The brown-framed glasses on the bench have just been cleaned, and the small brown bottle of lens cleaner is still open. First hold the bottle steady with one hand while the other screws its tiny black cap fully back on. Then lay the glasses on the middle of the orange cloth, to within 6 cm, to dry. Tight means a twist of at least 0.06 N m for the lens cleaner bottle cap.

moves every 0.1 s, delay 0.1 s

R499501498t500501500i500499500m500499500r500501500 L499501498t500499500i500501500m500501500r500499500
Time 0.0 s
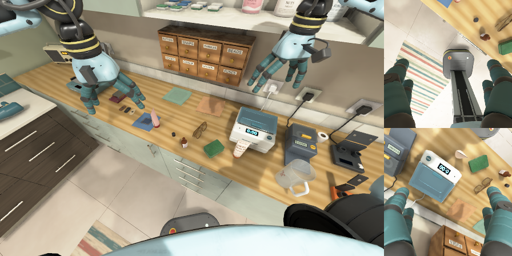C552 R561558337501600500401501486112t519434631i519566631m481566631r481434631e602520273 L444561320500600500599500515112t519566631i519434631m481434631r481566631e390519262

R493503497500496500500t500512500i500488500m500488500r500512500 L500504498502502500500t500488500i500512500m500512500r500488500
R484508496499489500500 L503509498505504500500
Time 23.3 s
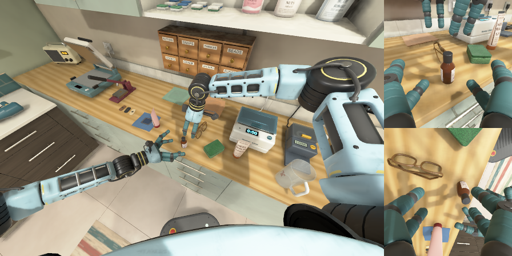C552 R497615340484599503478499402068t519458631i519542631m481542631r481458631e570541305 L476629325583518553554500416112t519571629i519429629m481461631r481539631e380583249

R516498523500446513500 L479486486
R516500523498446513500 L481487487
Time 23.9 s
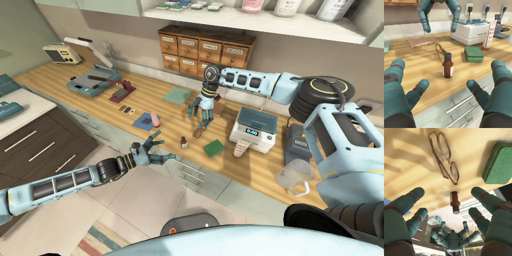C552 R505616352473593477561499420068t519457631i519542631m481542631r481458631e571551305 L467623319583518553554500416112t519571629i519429629m481461631r481539631e374575242

R506529506496474505500 L491494493
R503528500 L493496494
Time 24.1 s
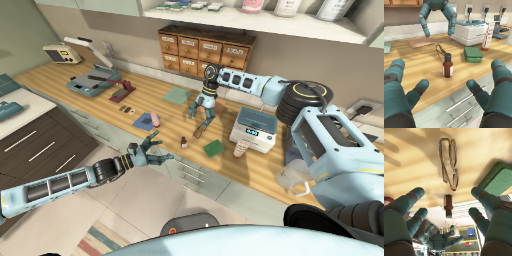C552 R507620354474591468576499435068t519457631i519542631m481542631r481458631e565555307 L466622318583517553554500416112t519571629i519429629m481461631r481539631e373573240

R501519497
hold
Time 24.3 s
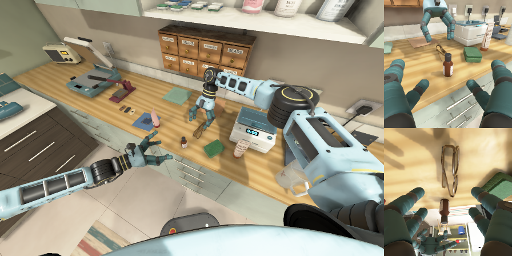C552 R507624354475590465581499441068t519457631i519542631m481542631r481458631e560558307 L465621318583517553554500416112t519571629i519429629m481461631r481539631e372572239

hold
hold
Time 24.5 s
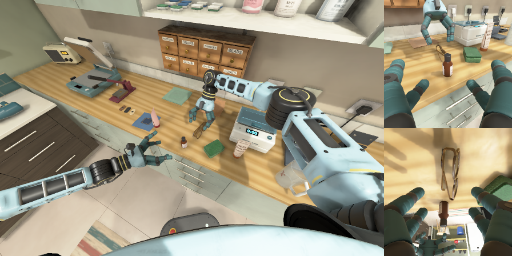C552 R507625354475590465581500441068t519457631i519542631m481542631r481458631e559559307 L465621318583517553554500416112t519571629i519429629m481461631r481539631e372571239

hold
hold
hold
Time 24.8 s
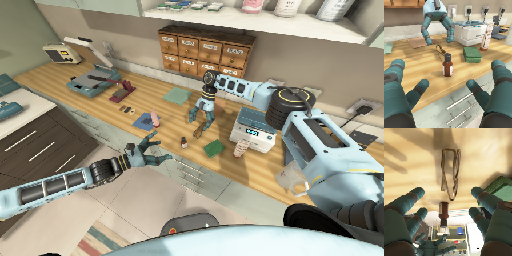C552 R507626354475591465581500441068t519457631i519542631m481542631r481458631e559559307 L465621318583517553554500416112t519571629i519429629m481461631r481539631e372571239

R503507497t500505500i500495500m500495500r500505500
R505514498501500500500
R506523498t500505500m500495500r500505500
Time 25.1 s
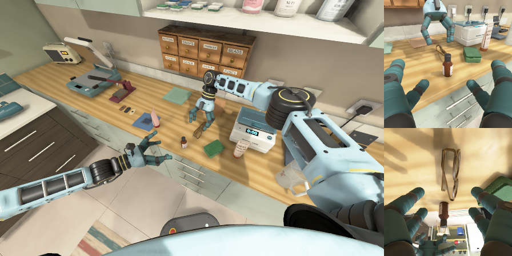C552 R507626354475591465581500441067t519458631i519542631m481541631r481458631e559560307 L465621318583517553554500416112t519571629i519429629m481461631r481539631e372571239

R504527498t500505500i500495500m500495500r500505500
R503526497t500505500i500495500m500495500r500505500
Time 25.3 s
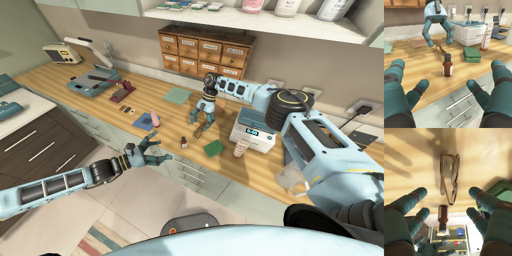C552 R508629355475591466581500441060t519462631i519538631m481538631r481462631e559561307 L465621318583517553554500416112t519571629i519429629m481461631r481539631e372571239

R501521496t500505500i500495500m500495500r500505500
R501514495t500505500i500495500m500495500r500505500
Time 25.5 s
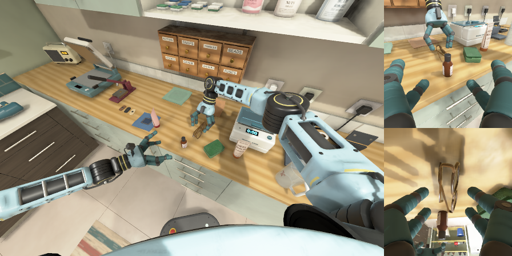C552 R509634355475591466581500441055t519465631i519536631m481535631r481464631e558563307 L465621318583517553554500416112t519571629i519429629m481461631r481539631e372571239

Rt500505500i500495500m500495500r500505500
Rt500505500i500495500m500495500r500505500
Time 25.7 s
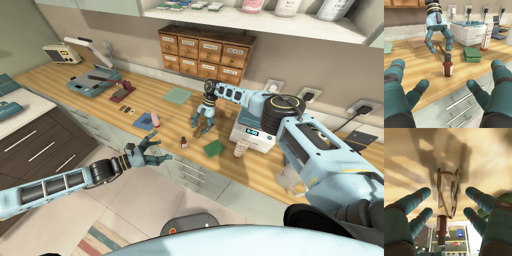C552 R509637355475591466581500441049t519468631i519533631m481533631r481467631e557565306 L465621318583517553554500416112t519571629i519429629m481461631r481539631e372571239

Rt500505500i500495500m500495500r500505500
Rt500505500i500494500m500495500r500505500
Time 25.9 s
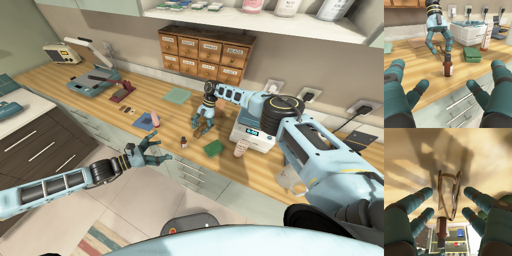C552 R509637355475591466581500441044t519471631i519530631m481530631r481470631e557565306 L465621318583517553554500416112t519571629i519429629m481461631r481539631e372571239

Rt500505500i500494500m500495500r500505500
Rt500505500i500494500m500495500r500505500
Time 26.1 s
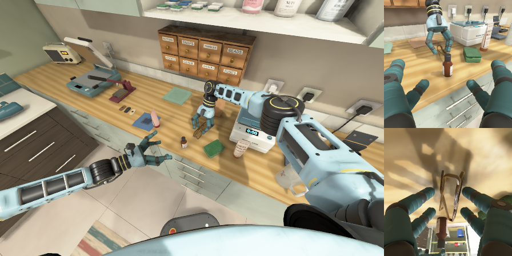C552 R509637355475591466581500441038t519474631i519528631m481527631r481472631e557565306 L465621318583517553554500416112t519571629i519429629m481461631r481539631e372571239

Rt500500499i500500499m500495500r500505500
Rm500495500r500505500
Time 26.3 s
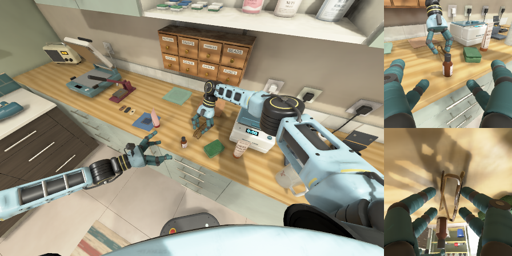C552 R509637355475591466581500441035t519475632i519527632m481525631r481475631e557565306 L465621318583517553554500416112t519571629i519429629m481461631r481539631e372571239

Rt500499500m500495500r500505500
Ri500499500m500495500r500505500
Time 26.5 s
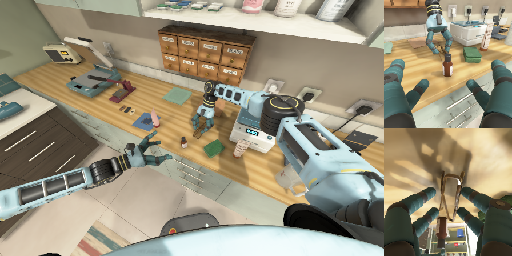C552 R509637355475591466581500441037t519474631i519527631m481522631r481478631e557565306 L465621318583517553554500416112t519571629i519429629m481461631r481539631e372571239

Ri500500501m500500499r500505500
Rt500502499i500498500m500497499r500503499
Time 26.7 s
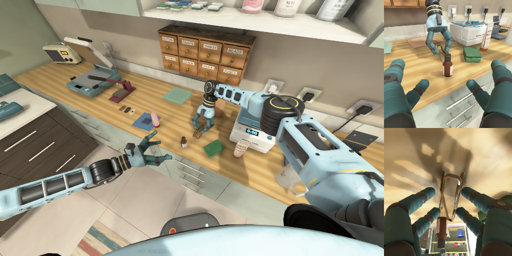C552 R509637355475591466581500441037t519474631i519527631m481520631r481480631e557565306 L465621318583517553554500416112t519571629i519429629m481461631r481539631e372571239

Rt500505498i500492498m500492497r500508497
Rt500508498i500487497m500486496r500512496
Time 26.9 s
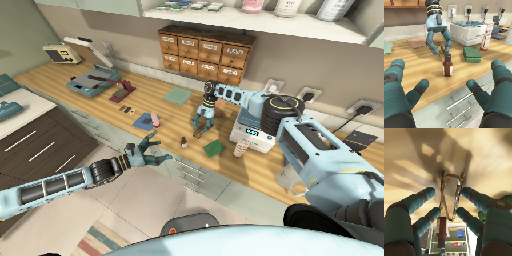C552 R509637355475591466581500441037t519474631i519527631m481521631r481480632e557565306 L465621318583517553554500416112t519571629i519429629m481461631r481539631e372571239

Rt500508498i500486496m500485495r500514495
Ri500488497
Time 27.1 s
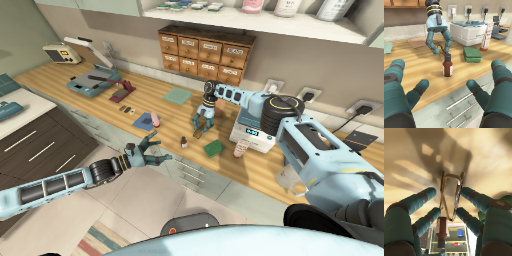C552 R509637355475591466581500441034t519475631i519525631m481520631r481480631e557565306 L465621318583517553554500416112t519571629i519429629m481461631r481539631e372571239

R499500497
hold
hold
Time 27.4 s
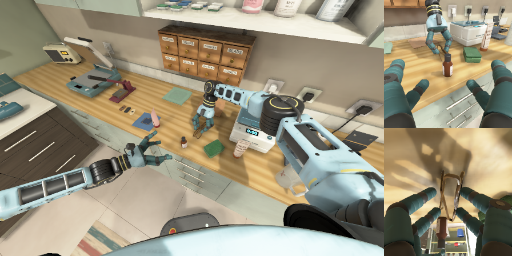C552 R509637355475591466581500441034t519475631i519525631m481520631r481480631e557565306 L465621318583517553554500416112t519571629i519429629m481461631r481539631e372571239

hold
hold
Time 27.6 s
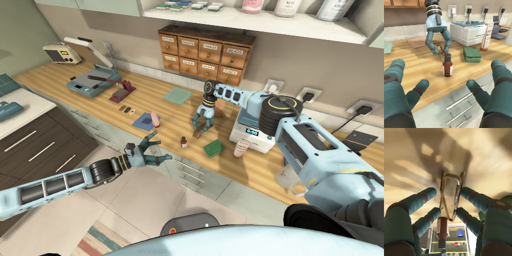C552 R509637355475591466581500441034t519475631i519525631m481520631r481480631e556565306 L465621318583517553554500416112t519571629i519429629m481461631r481539631e372571239

R501489495
R501478496500502500500
R503466500500508500500
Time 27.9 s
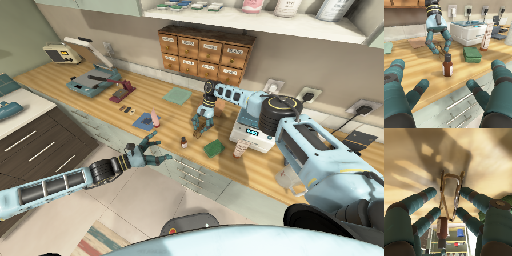C552 R509637355475591466581500441034t519476631i519525631m481520631r481480631e556565307 L465621318583517553554500416112t519571629i519429629m481461631r481539631e372571239

R505460505500517500500
R508465511500528500500
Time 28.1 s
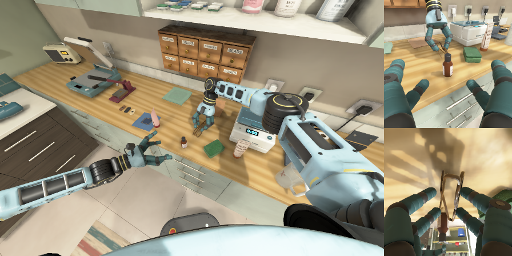C552 R509632355474591467580500439033t519476630i519525631m481520631r481481631e559563307 L465621318583517553554500416112t519571629i519429629m481461631r481539631e372571239

R510475516500536500500
R511485519500541500500
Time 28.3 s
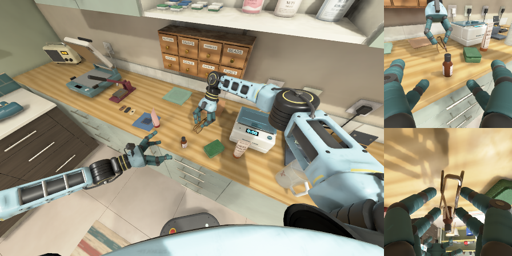C552 R510626357470591470571500430033t519476630i519525631m481520631r481481631e563560307 L465621318583517553554500416112t519571629i519429629m481461631r481539631e372571239

R512492520500543500500e520494495
R512496520500544500500e518495496
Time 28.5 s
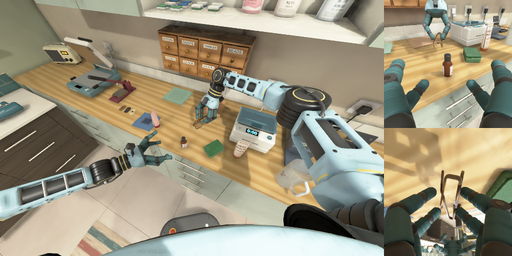C552 R512623361465591477555500416033t519476630i519525631m481520631r481481631e568558306 L465621318583517553554500416112t519571629i519429629m481461631r481539631e372571239

R512498520500545500500e518497494
R511499520500545500500e514499496
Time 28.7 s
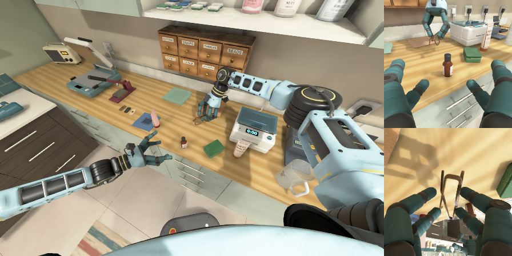C552 R514623365461591486533500406033t519476630i519525631m481519631r481481631e572557305 L464621318583517553554500416112t519571629i519429629m481461631r481539631e372571239

R511499520501545501500
R510499521501544500500
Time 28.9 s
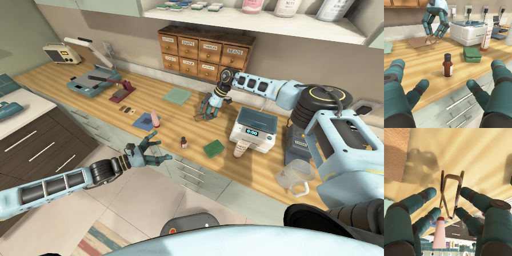C552 R516623368458591496509500400033t519476630i519525631m481519631r481481631e576556304 L464621318583517553554500416112t519571629i519429629m481461631r481539631e372571239

R510499520501544501500
R510499520500545500500
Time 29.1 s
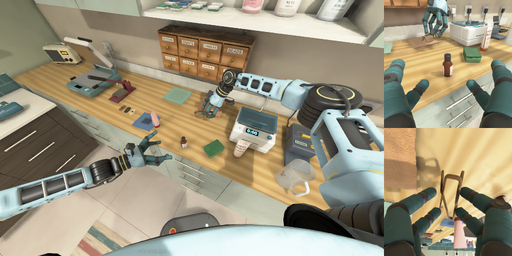C552 R517622372458591507485500401033t519476630i519525631m481519631r481481631e578554303 L464621318583517553554500416112t519571629i519429629m481461631r481539631e372571239

R510499520500545500500
R509499521500545500500
